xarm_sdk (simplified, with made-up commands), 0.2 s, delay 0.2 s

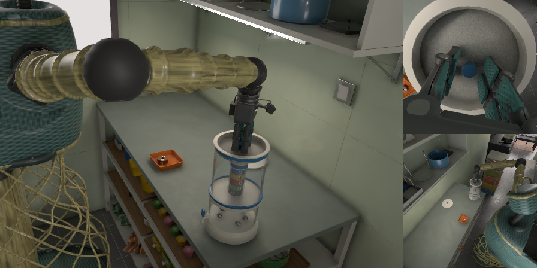R 645 -445 339, 0 0 -100, -61 -79 0, 38. Base. Camera 162 -1319 884, 33 82 -47, 94 -33 7
arm.set_servo_cartesian([645.3, -445.1, 339.0, -180.0, 0.0, -37.5])
arm.set_gripper_position(287)
base.move(0.0, 0.0, 0.0)

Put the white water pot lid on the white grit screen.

arm.set_servo_cartesian([647.7, -432.5, 371.7, -180.0, 0.0, -37.5])
arm.set_gripper_position(386)
